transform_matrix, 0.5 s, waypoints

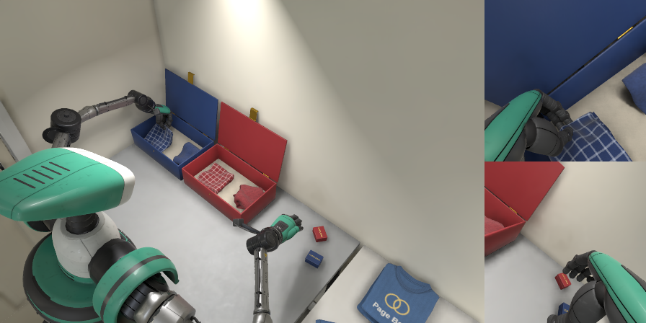R 521 -281 142, 27 3 -96, 96 8 27, 70, tips 15 4 124, 21 89 126, 4 89 125, -12 90 121, -27 92 108. L 633 488 80, -9 0 -100, -100 2 9, 0, tips 16 -44 121, 21 -57 125, 4 -56 125, -13 -52 122, -27 -54 109. Base. Camera -59 -652 1205, 50 47 -73, 68 -73 -1
right matrix: -0.087 0.958 0.272 0.521 0.996 0.083 0.026 -0.281 0.002 0.274 -0.962 0.142; gripper: 0.070; thumb: 0.015 0.004 0.124; index: 0.021 0.089 0.126; middle: 0.004 0.089 0.125; ring: -0.012 0.090 0.121; little: -0.027 0.092 0.108
left matrix: -0.017 -0.996 -0.093 0.633 -1.000 0.017 0.001 0.488 0.001 0.093 -0.996 0.080; gripper: 0.000; thumb: 0.016 -0.044 0.121; index: 0.021 -0.057 0.125; middle: 0.004 -0.056 0.125; ring: -0.013 -0.052 0.122; little: -0.027 -0.054 0.109
base: 0.000 0.000 0.000

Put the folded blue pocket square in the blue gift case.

right middle: 0.004 0.088 0.125; ring: -0.012 0.090 0.122
left matrix: -0.009 -0.997 -0.073 0.647 -1.000 0.009 -0.001 0.488 0.002 0.073 -0.997 0.080; thumb: 0.018 -0.057 0.115; index: 0.020 -0.045 0.121; middle: 0.004 -0.052 0.123; ring: -0.013 -0.053 0.122
